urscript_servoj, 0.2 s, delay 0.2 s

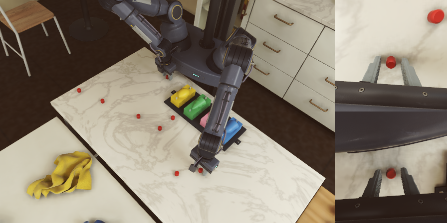R joints 12 56 38 137 -76 46 -73, 225 -82 880, -20 3 -98, 18 98 0, 36. L joints 5 59 -21 65 -2 52 -24, 590 344 877, 0 0 -100, -18 -98 0, 38. Torso joints 591. Base. Camera 1134 477 1956, -52 -31 -79, -57 82 5
servoj([0.2073, 0.9823, 0.6620, 2.3906, -1.3223, 0.8026, -1.2776]) # right
rq_move(172) # right
servoj([0.0860, 1.0375, -0.3632, 1.1359, -0.0366, 0.9037, -0.4171]) # left
rq_move(167) # left
set_torso([0.591])
set_base([0.000, 0.000, 0.0000])

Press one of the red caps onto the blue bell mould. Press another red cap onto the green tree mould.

servoj([0.2046, 0.9871, 0.6555, 2.3914, -1.3341, 0.7983, -1.2688]) # right
rq_move(255) # right
servoj([0.0884, 1.0413, -0.3623, 1.1353, -0.0361, 0.8993, -0.4175]) # left
rq_move(255) # left
set_base([0.000, 0.000, -0.0004])
